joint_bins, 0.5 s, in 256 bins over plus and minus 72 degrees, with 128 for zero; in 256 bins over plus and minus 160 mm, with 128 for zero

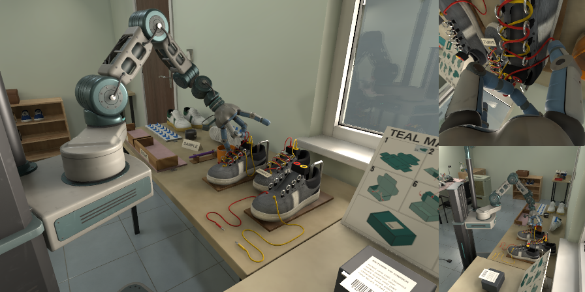R joints -47 53 35 111 43 10 -38, 571 -150 147, 18 -70 -70, 97 25 0, 0, tips 0 -8 127, 98 0 155, 0 9 127, -98 0 156. Torso joints 586. Base. Camera -229 -583 456, 77 54 -35, 58 -82 0

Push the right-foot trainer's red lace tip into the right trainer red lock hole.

128 128 129 128 128 127 129 0 128 130 126 128 128 128 128 124 124 128 128 128 128 128 128 128
